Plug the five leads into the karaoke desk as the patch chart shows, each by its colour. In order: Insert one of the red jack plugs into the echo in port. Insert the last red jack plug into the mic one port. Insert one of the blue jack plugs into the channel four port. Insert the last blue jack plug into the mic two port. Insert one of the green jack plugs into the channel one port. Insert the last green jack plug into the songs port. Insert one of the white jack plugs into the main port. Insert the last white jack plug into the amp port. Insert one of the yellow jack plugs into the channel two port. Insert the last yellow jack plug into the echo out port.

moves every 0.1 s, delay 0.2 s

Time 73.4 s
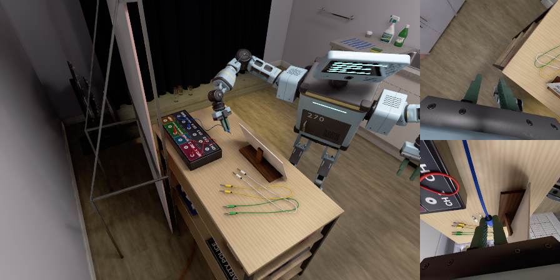C541 R525732536532586461577501564012e551657616 L689684405485597479418500558033e767639448

R469480495513483516500e498473461
R466483495513483517500
R463484494512482518500
R463484492510482519500
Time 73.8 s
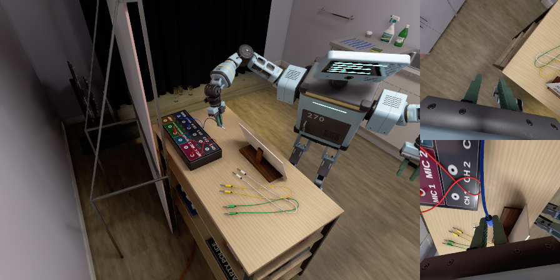C541 R513722535518598487558500582012e550645601 L689685405485597479418500558033e767639448

R462485492508483520500
R462486492507483520500
R462487491506483520500
R461488490505483521500
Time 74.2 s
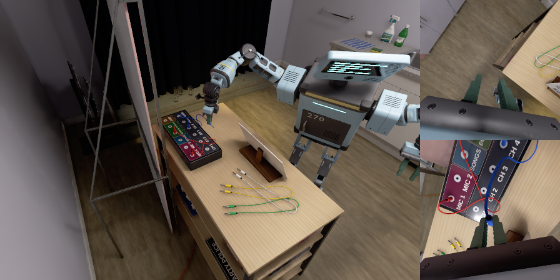C541 R497716531491600503534500594012e550638587 L689684405485597479418500558033e767639448

R461490489503482521500
R462494489502482521500e497504498
R463500489501483522500e495508502
R466506489499483522500e496506501
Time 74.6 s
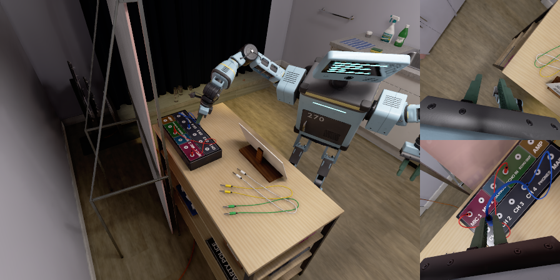C541 R480711527460592503508500600012e551635581 L689684405485597479418500558033e767639448

R472514490498483521500e497505499
R478522491497484519500e495508498
R486533493496487514500e490517500
R492540495496490510500e486527505
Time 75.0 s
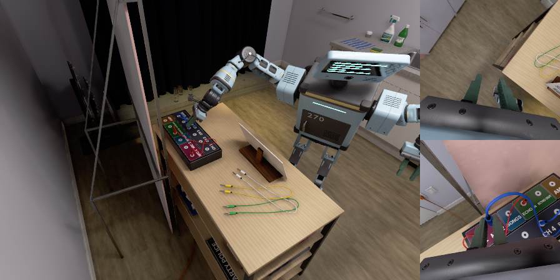C541 R467715522434575489483499598012e549638580 L689685405485597479419500558033e767639448

R496544498497494506500e485532506
R499541499498497503500
R500528499
R501520500
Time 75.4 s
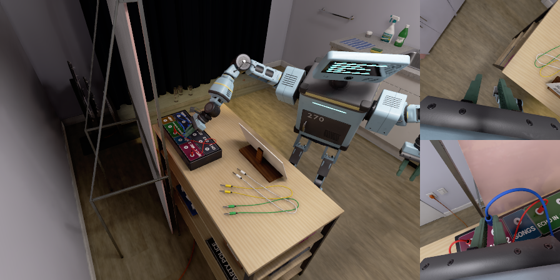C541 R463732520427565477470500596012e544648581 L689684405485597479419500558033e767639447

R500509500
hold
hold
hold
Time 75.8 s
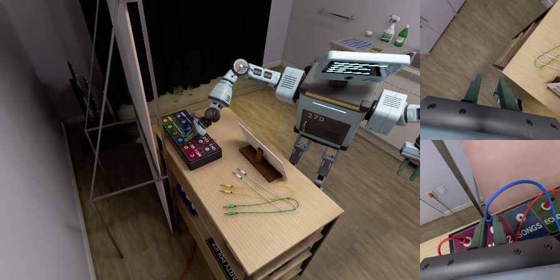C541 R463739520427564477470501595012e541655581 L689684405485597479418500558033e768639448

R501503500
R502506500
R501508500
R501508500
R501508500
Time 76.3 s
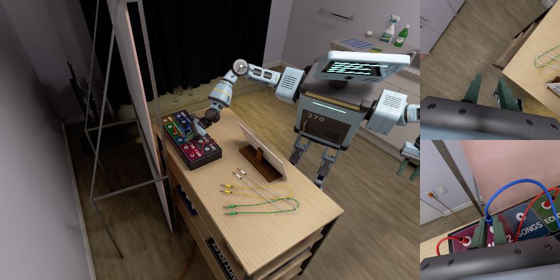C541 R464740520427565477470500595012e541656581 L689684405485597479418500558033e767639448

R500508500
R500506500
R500506500
R501505499
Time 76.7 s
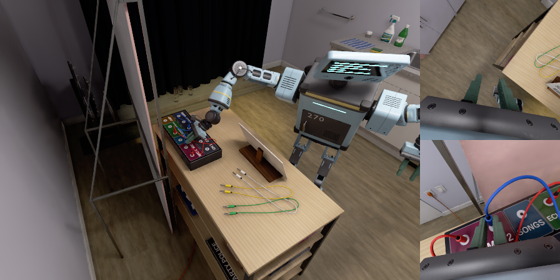C541 R464744520427565477470501596012e540658580 L689684405485597479418500558033e767639448

R500504499500500500500
hold
hold
hold
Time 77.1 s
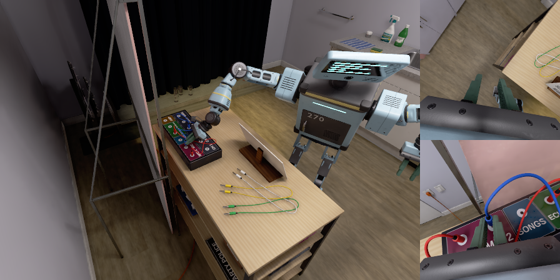C541 R464746521427564478471500596012e540660580 L689684405485597479419500558033e767639448

R501502499
R501505499
R500508499
R500511499
R500513499
